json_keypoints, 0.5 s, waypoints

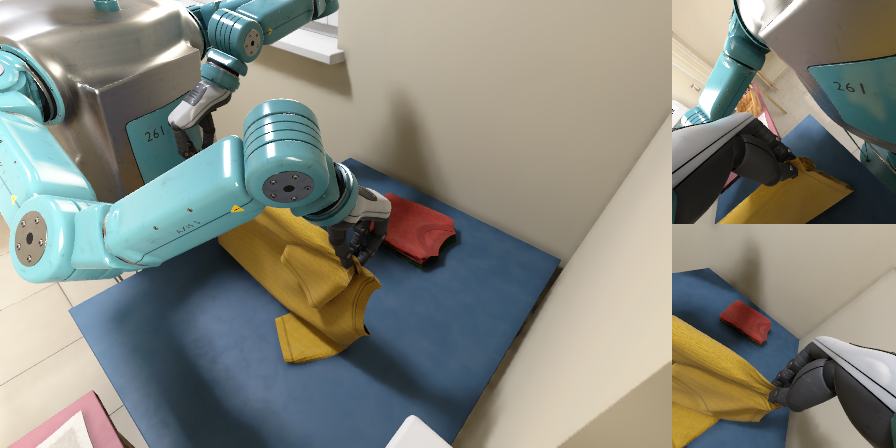R 632 -213 257, 0 0 -100, 55 84 0, 1, tips 15 35 125, 21 49 125, 7 52 126. L 285 -77 257, 0 0 -100, 39 92 0, 0, tips 14 -37 125, 21 -50 126, 5 -49 125. Base. Camera 711 -536 598, -24 72 -65, 94 34 3
{"right": {"points": [632.6, -213.6, 377.2, 626.7, -222.0, 257.1, 638.1, -204.7, 257.2], "thumb": [15.1, 34.7, 125.2], "index": [21.1, 49.3, 125.3], "middle": [6.8, 51.6, 125.8]}, "left": {"points": [284.7, -77.0, 376.7, 288.5, -67.4, 256.7, 280.7, -85.8, 256.7], "thumb": [14.1, -37.0, 125.0], "index": [21.1, -50.3, 125.6], "middle": [5.1, -49.3, 125.1]}, "base": [0.0, 0.0, 0.000]}

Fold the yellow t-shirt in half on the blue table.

{"right": {"points": [646.1, -181.8, 349.6, 640.2, -189.8, 229.6, 651.5, -173.3, 229.6], "thumb": [19.3, 73.3, 106.2], "index": [18.3, 25.5, 112.4], "middle": [5.1, 39.6, 118.8]}, "left": {"points": [297.8, -44.7, 349.6, 301.6, -34.9, 229.6, 293.9, -53.3, 229.6], "thumb": [19.5, -74.7, 105.4], "index": [18.5, -25.7, 112.7], "middle": [4.9, -37.8, 118.1]}}
